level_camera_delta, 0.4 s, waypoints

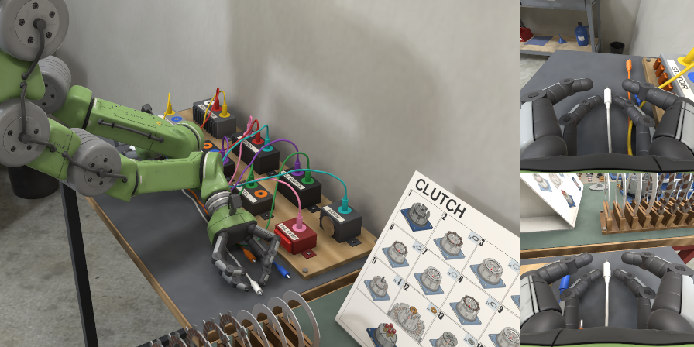R -4 876 1068, 40 41 -82, -90 0 -44, 36, tips 18 -26 131, 18 26 130, -18 16 147, -18 -16 147. L -301 877 1578, -55 41 73, 80 0 61, 36, tips 18 26 131, 18 -26 130, -18 -16 146, -18 16 147. Base. Camera 904, 0 52 85, 100 -1 0

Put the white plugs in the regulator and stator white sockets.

R502502500500500500501t500501499i500500501m500500500r500499500 L501501501500500500501t500500500i500500500m500500500r500500500 B500500500
